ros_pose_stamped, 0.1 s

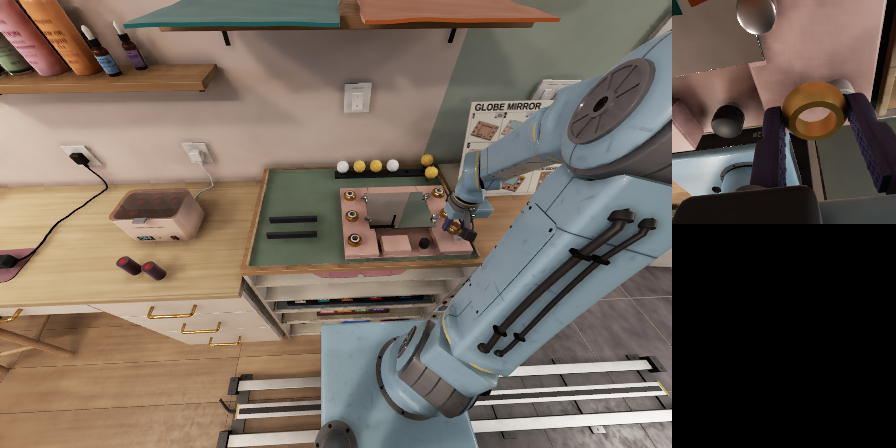R 386 -146 79, 0 0 -100, 2 -100 0, 40. Base. Camera 15 181 577, 62 -3 -78, -4 -100 0
pose: {position: {x: 0.3858, y: -0.1465, z: 0.0790}, orientation: {x: -1.000, y: -0.011, z: -0.001, w: 0.002}}
gripper: {position: 0.0403}
base: {forward: 0.0000, left: 0.0000, turn_left: 0.000}

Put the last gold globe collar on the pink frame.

pose: {position: {x: 0.3767, y: -0.1677, z: 0.0764}, orientation: {x: -1.000, y: -0.003, z: 0.002, w: 0.004}}
gripper: {position: 0.0011}
